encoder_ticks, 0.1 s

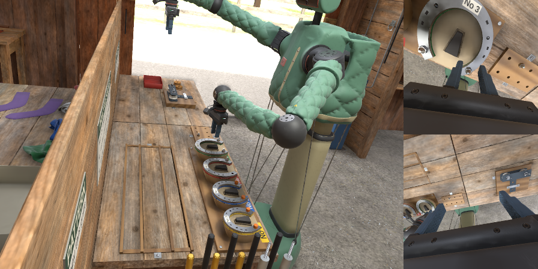R joints 111 51 -95 103 -75 98 -127, 757 -270 1369, 0 0 -100, 0 -100 0, 110. L joints 68 51 -92 132 -114 85 -83, 525 149 966, 0 0 -100, 25 -97 0, 32. Torso joints 827. Base. Camera 977 1530 1664, -24 -86 -44, -97 19 15
3311,2628,966,3221,1196,3161,598,110,2821,2623,1001,3545,756,3016,1100,32,827,0,0,2048

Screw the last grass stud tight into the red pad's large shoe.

3312,2630,966,3225,1197,3161,600,110,2796,2531,1026,3504,744,3051,1329,32,827,0,0,2048
